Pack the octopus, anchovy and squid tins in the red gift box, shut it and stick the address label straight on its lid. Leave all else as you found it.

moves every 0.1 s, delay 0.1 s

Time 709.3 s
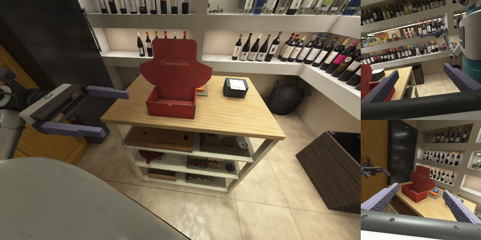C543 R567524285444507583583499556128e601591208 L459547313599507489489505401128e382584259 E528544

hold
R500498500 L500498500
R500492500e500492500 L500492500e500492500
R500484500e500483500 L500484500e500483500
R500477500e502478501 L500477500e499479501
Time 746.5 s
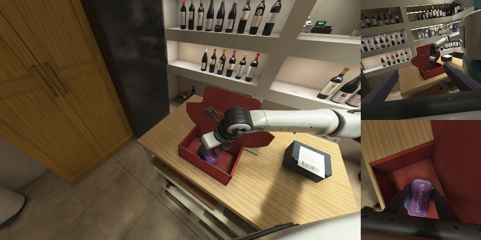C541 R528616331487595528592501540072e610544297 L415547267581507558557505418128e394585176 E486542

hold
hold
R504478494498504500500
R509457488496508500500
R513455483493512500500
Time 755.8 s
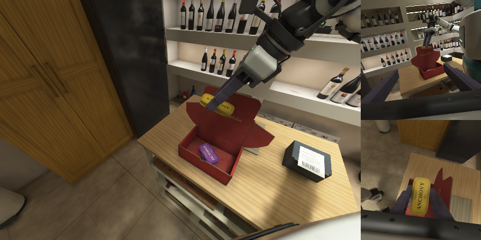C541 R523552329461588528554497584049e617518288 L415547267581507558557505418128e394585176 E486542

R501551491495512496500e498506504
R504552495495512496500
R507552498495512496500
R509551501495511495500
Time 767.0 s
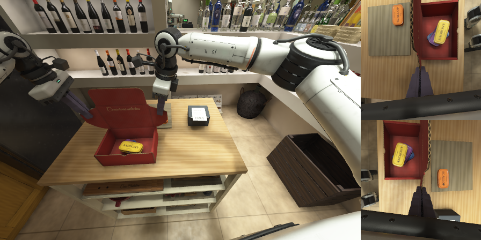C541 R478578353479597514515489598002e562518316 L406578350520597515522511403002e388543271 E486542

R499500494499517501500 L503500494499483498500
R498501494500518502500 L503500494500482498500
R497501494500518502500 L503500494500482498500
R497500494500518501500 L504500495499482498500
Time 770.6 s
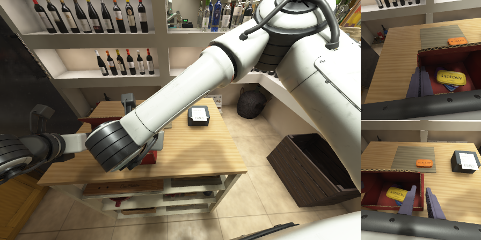C541 R470582328491572568599514498028e539503309 L418588332495567574600498508002e369562231 E486542

R517491498489501513500
R515493499488501513500
R512493500488501514500
R509493500489501514500
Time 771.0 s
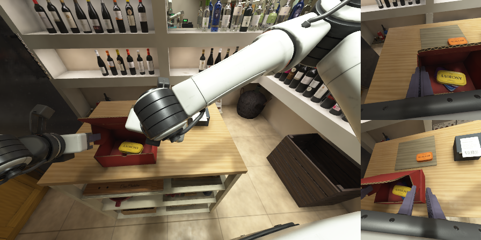C541 R477578326476580556594534492028e562504311 L418588332495567574600498508002e369562231 E486542

R507495500489501513503
R504495499489501513500e537513495
R502495500488501513500
R501494500488501514500
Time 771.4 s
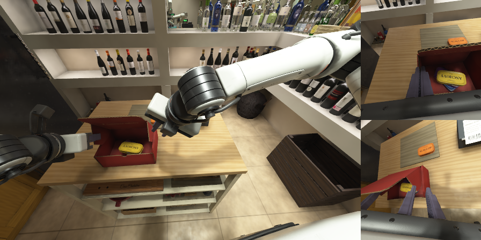C541 R480575325459581543584551484028e581510310 L418588332495567574600498508002e369562231 E486542

R500494500489501514500
R498494500489501514500
R498495500489501513500
R498495500489501513500
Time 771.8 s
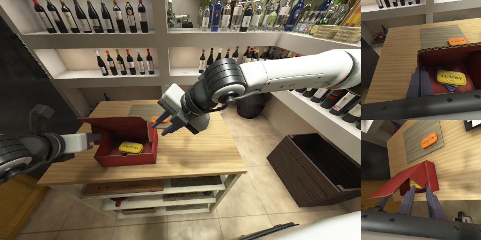C541 R480573325442576530571565472031e594518307 L418588332495567574600498508002e369562231 E486542

R497494501489501514503
R496494501489501514500
R496494501489501514500e514514492
R496494501488501514500e513512492
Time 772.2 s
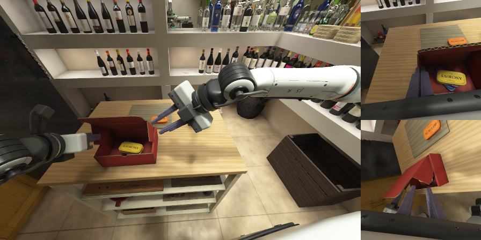C541 R479570325427566519556573460031e603526303 L418588332495567574600498508002e369562231 E486542

R496493501488501514500
R495494500489501514500
R495494501489501514500
R496493501489501514500
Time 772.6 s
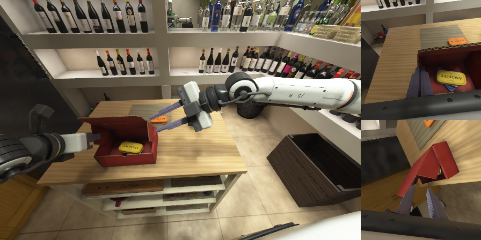C541 R477567326415551510539575446034e607532300 L418588332495567574600498508002e369562231 E486542

R496492501489501514504
R495493502489501514500
R494493502489501514500
R493493501489501514500
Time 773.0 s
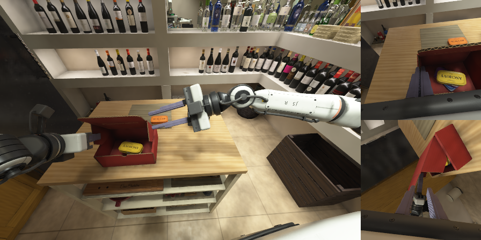C541 R475564326406533504522571433034e610542298 L418588332495567574600498508002e369562231 E486542

R491494501489500514500
R484496502490501513500
R477498500491501511500
R474500499
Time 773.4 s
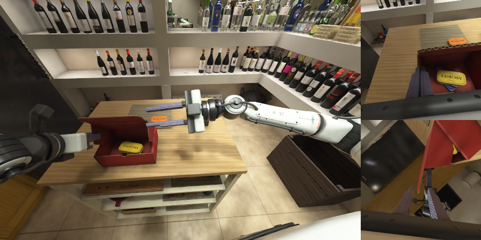C541 R471561327401512502507562422038e607555297 L418588332495567574600498508002e369562231 E486542

R475501499499500502500
R485501500
hold
hold
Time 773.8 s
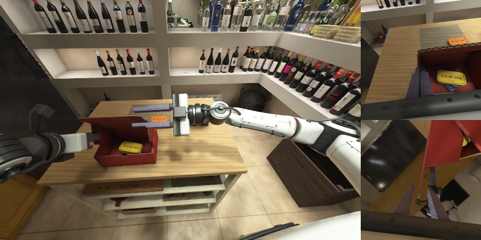C541 R461561327400507501503559419038e599559301 L418588332495567574600498508002e369562231 E486542

R500500500500500500462
hold
hold
R500500501
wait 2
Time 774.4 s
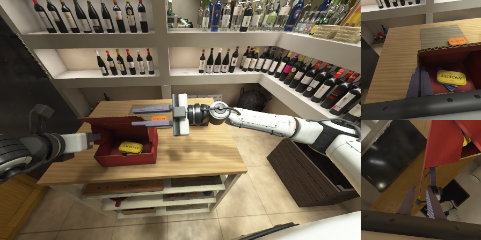C541 R461561327400507501503559419019e599559301 L418588332495567574600498508002e369562231 E486542

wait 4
L500501500500500499526
hold
hold
hold
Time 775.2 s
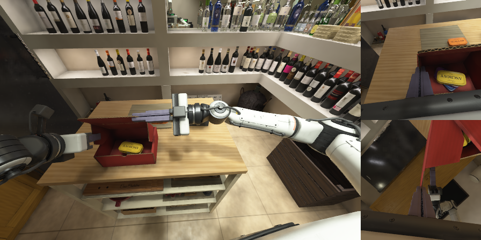C541 R461561327400507501504559419002e599559302 L418588332495567575600497508002e369562231 E486542

hold
hold
hold
hold
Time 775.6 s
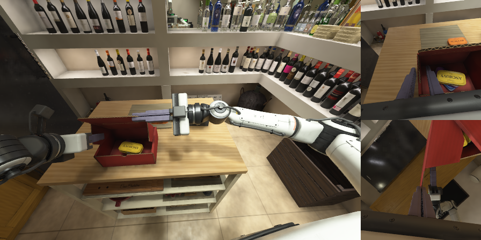C541 R461561327400507501503559419002e599559302 L418588332496567574600497508028e369562230 E486542

L499493493499503500500
L496481481498509500500
R500502498504501500500 L491476478498514501500
R501505494511501501500 L485480486498516501500
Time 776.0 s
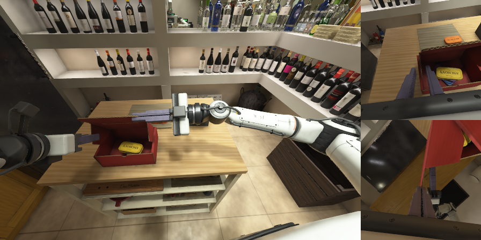C541 R461561327400507501503560420002e599559302 L416583327502568573600498499028e366557226 E486542

R501508492516500501500 L481485494497517500500
R501508492518500501500 L479486498497518500500
R501509492518500501500 L480487499497518501500
R501510492518500501500 L481488499497518501500
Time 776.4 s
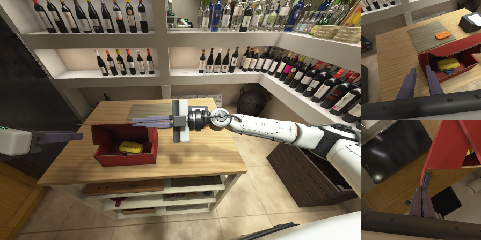C541 R461564324400506503502577436002e600562300 L408576324520571567596498473028e363545213 E486542

R500510494519500501500 L486489499497518501506
R500510494519500501500 L492490501497518501500
R500510495518500501500 L498493503497518501513
R500510495518500501500 L504494505497518500500
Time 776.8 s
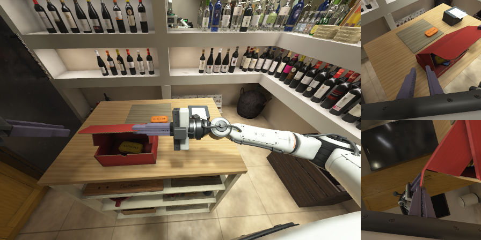C541 R461568320400504505501591460002e601568296 L402571324536575556585498448028e363545216 E486542

R500511495519500501500 L509495506497518501523
R500511496519500501500 L514496508498518501500
R500511497518500501500 L518497509497518501511
R500511497518500501500 L521498509497517501500
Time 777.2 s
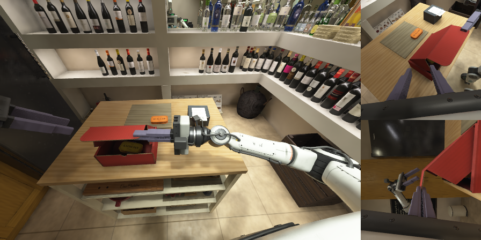C541 R461573318400501505500599486002e600577291 L407569327549577540567496426061e365550230 E486542

R500511498518500501500 L521498509497517501512
R500511498518500501500 L521498509497517501500
R500511499519500501500 L522499509498518501514
R500511500519500501500 L523502508498518501500
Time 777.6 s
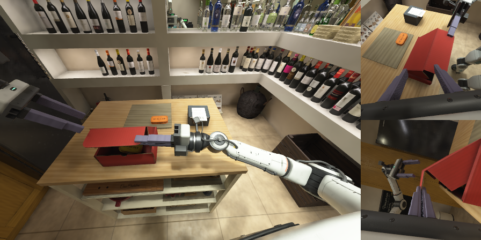C541 R462578317400498505499599514002e598586284 L417568331557579522545492411085e372551248 E486542

R500511500518500501500 L526505507497517501516
R499511500518501501500 L529509505497517501500
R499510501518501501500 L533515503497517501519
R500510502518500500500 L537521500498517501500e518497522
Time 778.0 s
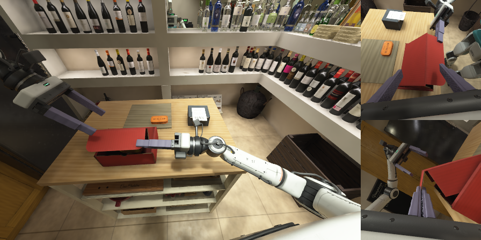C541 R461583317400496504498592540002e594593278 L429571333559581502519489402115e381549262 E486542

R500510502519500500500 L530519499498513501500e513497514
R500510502519500501500 L514509499499506500500e506498507
R499509503519501501500
R499508504518501501500
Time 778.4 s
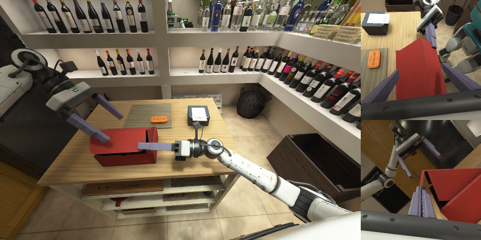C541 R461587318400494503497577564002e589598273 L439577333558581490503486401124e387548269 E486542

R500508504518500500500
R500508504519500500500
R499508505519500500500
R499508506518500500500
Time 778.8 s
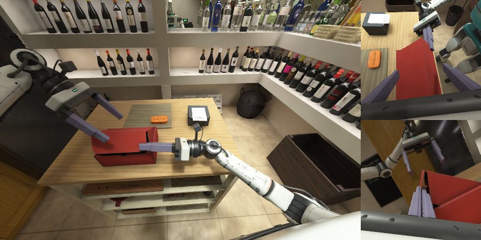C541 R461590320400492501497556582002e585602270 L439577333558581491503486401124e387548269 E486542

R499506504514500500500
hold
R500501500
hold
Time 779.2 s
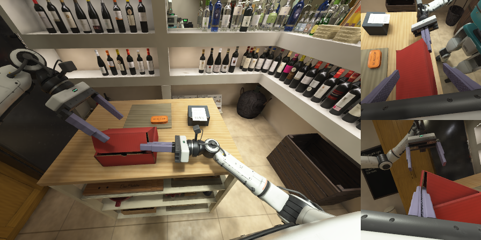C541 R461592322400492500496543590002e582604269 L439577333558581491504486401124e387548269 E486542

hold
L508517501
L515532501
L513533500
L506524500500500500484
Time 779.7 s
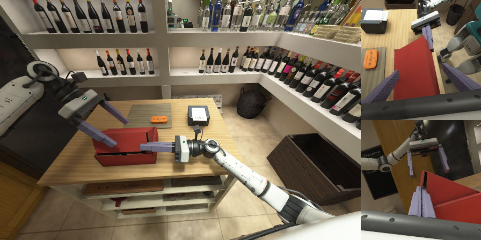C541 R461592322400492500496543590002e582603269 L443586333558581491503486401124e387552268 E486542

L502514503
R500500500501500499515 L501505507
hold
hold
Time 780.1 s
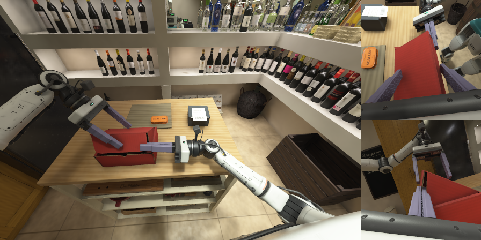C541 R461592322400492500496543590002e582603269 L444591335558581491504486401108e389555269 E486542

hold
L500501500500500500500
hold
hold
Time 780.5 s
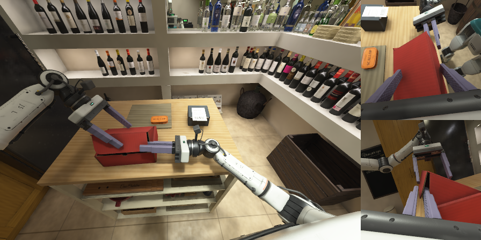C541 R461592322400492500496543590016e582603269 L444591335558581492504487401109e389555269 E486542

R499500499
R502499497
R517500497500500500500
R532502499 L500502500499500501493
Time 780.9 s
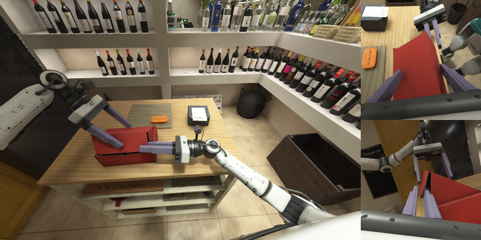C541 R463592321400492500497543590017e583603269 L444591335558581492504487401109e389555269 E486542

R539503500 L499503501500500501500
R536503501 L499504503501500500486
R521501501 L499504504
R506500501 L499504504
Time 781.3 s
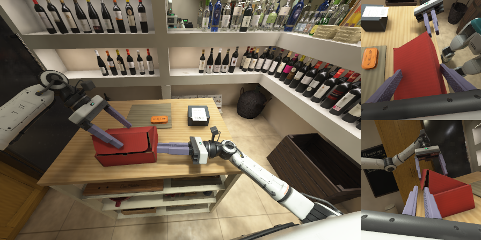C541 R478593321400493500497542591017e593601263 L444591335558581492504488401108e389555269 E486542

hold
L499503502501500501500
L499505500505500501500
R500500500 L500508496507500501500
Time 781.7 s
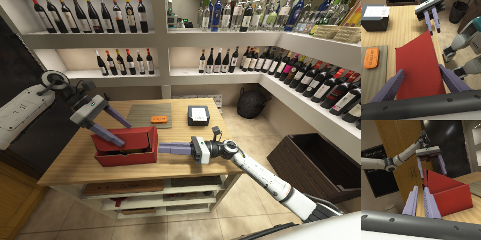C541 R479593321400492500497542590017e594601262 L444592336558581494504490401096e389555269 E486542

L500509495509500501500
L500509496510500501500
L500509496510500500500
L499509497509500500500
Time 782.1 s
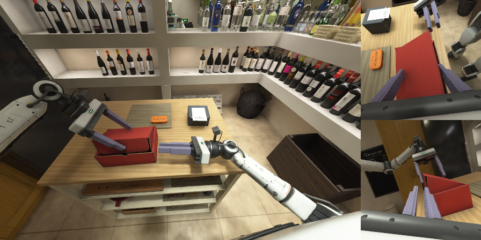C541 R479593321400492500497542590017e594601262 L444595335557582507504506400096e383559262 E486542

L499507498
hold
L499502499499500501500
hold
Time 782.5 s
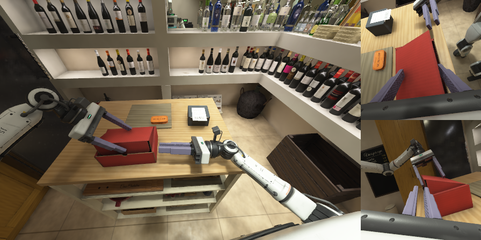C541 R479593321400492500497542590017e593601262 L444597335557581513504513401096e381561257 E486542

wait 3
R500501500
hold
R499501500
hold
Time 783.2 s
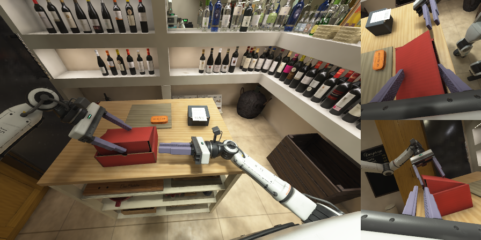C541 R479593320400492500497542590017e593601262 L444597334557581513504513401096e380561257 E486542

hold
hold
R514497506496506500500 L498503496499498500516
R527495511492512499500 L497504493499497500518
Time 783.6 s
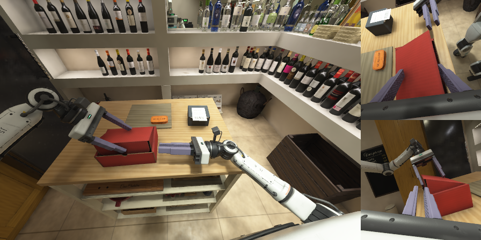C541 R479593321400492501498543590017e593601262 L444597334557581513504513401096e381561257 E486542

R526497512491514499500 L497504493499497501500
R517501513490514499503 L498502494498498501506
R513503513489515500500 L500493488
R512503513489515501505 L502481482499500500460
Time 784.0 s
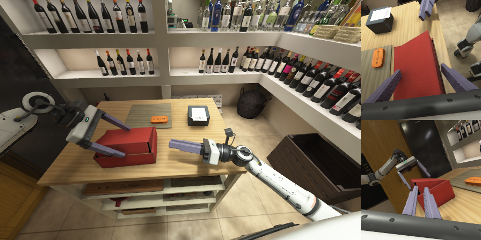C541 R489593326403496524517556581017e603597254 L444597331557581514508512401114e379561254 E486542

R512502512490515501500 L502476478500500500460
R512503512490516501500 L502481477499500500479
R512504512490516502500 L501495482
R512504513490515503505 L501509488
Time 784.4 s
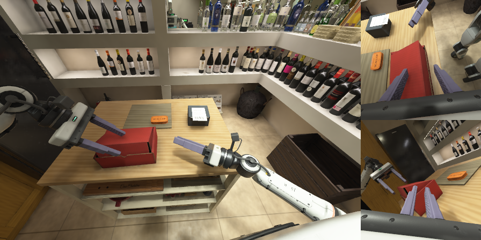C541 R495594332411500546534569565022e609593249 L444588322556581515508512401073e374558249 E486542

R512503514490515503500 L501517492
R514503514490515503500 L501520494
R516503515490516504500 L501521495
R516504515491516504504 L501519496
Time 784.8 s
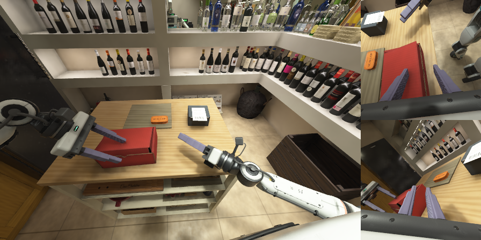C541 R501596337424504565542579544027e615585253 L444595319557581515508512401070e373560244 E486542

R517504515491516504500 L500515497
R518504515491515504503 L500511499
R518503514491515504500 L500507500
R519503515491516505500 L500504500
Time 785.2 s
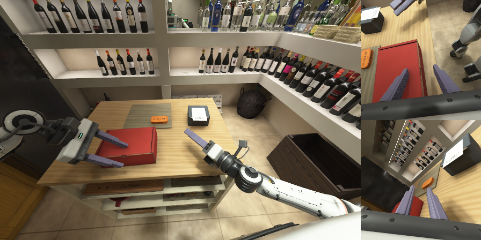C541 R509597344441510580545587522034e616584256 L444601318557581514508512401070e373562242 E486542

R519503515491516506500
R519503515492516506504 L500500500
R520502515492516505500 L499489500
R521502514492516506500 L495478502500500499500
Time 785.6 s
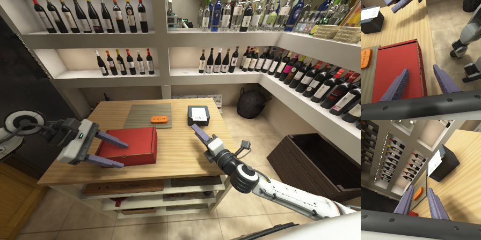C541 R518599350461517591539592499038e612589256 L444601318556581514508512401070e373562242 E486542

R521501513493515507500 L482476506499498497500
R522501512493516506504 L469481510498497495500
R522501511493516506500 L462485513499496493500
R523501510493516507500e485510505 L460487514499496493500
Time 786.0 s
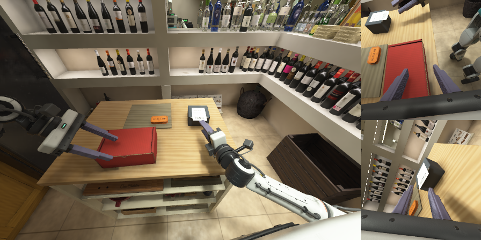C541 R527599356482525595527594480042e606594256 L435592321561578515511510401070e372559242 E486542

R524500510493516507500 L460488513498496493500
R524500509494516507500 L460489513498496493500
R524500508494516507500 L459489513498496493500
R525499507494516507500 L460488513499496493500
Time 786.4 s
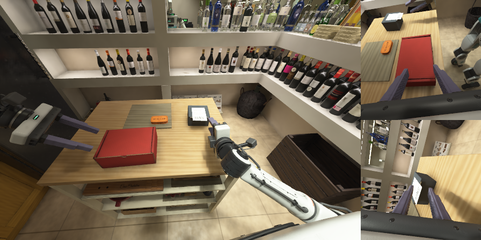C541 R538599359502534594510594466042e599598258 L417586327568571516518505402070e371557243 E486542

R526500506494516507500 L460489514499495493500
R524500504495515507500 L462490513498496494500
R515500502497510504500 L476494508499497497500
hold
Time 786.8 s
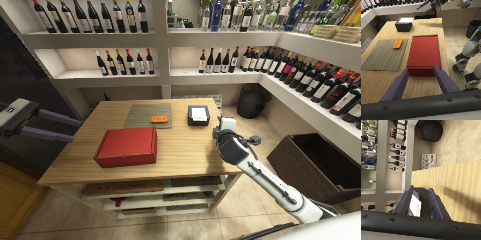C541 R548599361518542589492591459042e592602261 L400581333575564518524500403070e374554250 E486542

hold
hold
B499500501
B492500511
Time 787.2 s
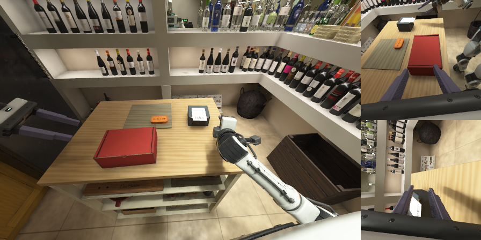C541 R549599362519543588491590458042e591602262 L400581333574564519525500403070e374553250 E486542

B479499529
R499498498 L499498497500500500500 B466499544
B460499551
R499499499 L499499498 B463499548
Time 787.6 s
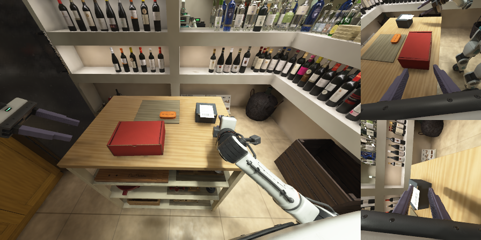C541 R549599362519542588491591458042e591602262 L399581333574564519525500403070e374553255 E486542

B474499535
L501501503 B489499516
R502502502 L502502504
hold
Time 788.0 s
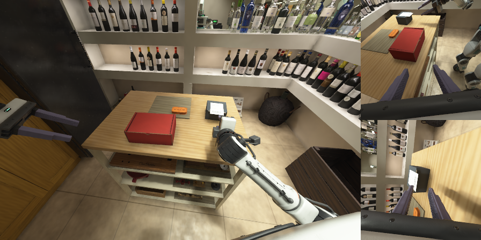C541 R549599362520542589491591459042e591602262 L399581333574564520525501403070e374553251 E486542

hold
hold
hold
hold
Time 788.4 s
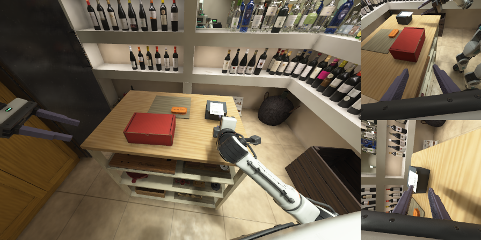C541 R549599362519542588491591459042e591602262 L400581333574564519525500403070e374553251 E486542

R501502515
R502505529
R503506535
R503506534
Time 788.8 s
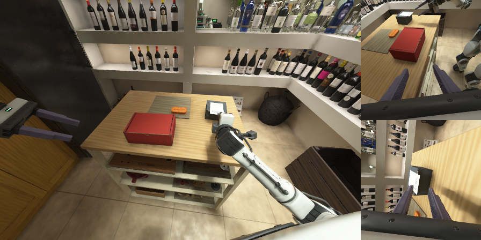C541 R550601370520543588491590458042e590601265 L400581333574564519525500403070e374553250 E486542

R503505529
R503503525
R503502521
R503501517500500500460
